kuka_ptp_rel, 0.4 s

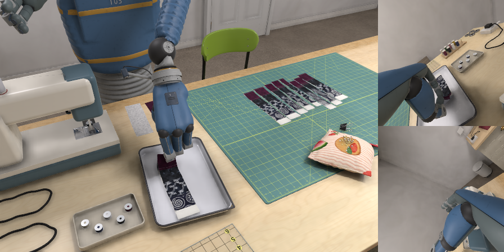R joints 153 26 32 142 44 86 64, 661 -291 495, 98 19 1, 18 -93 -33, 154, tips 26 -17 196, 37 167 198, 7 168 200, -22 168 194. L joints 102 -8 36 55 92 28 -112, 903 -76 49, 7 -1 -100, -98 18 -7, 0, tips 30 -62 176, 34 -83 178, 11 -72 101, -19 -69 90. Torso joints 217. Camera 1514 -297 691, -70 33 -63, 43 90 -1

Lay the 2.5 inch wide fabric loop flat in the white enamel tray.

L: PTP_REL {A1 -2.03, A2 0.71, A3 2.50, A4 -1.06, A5 3.38, A6 3.19, A7 -5.17}
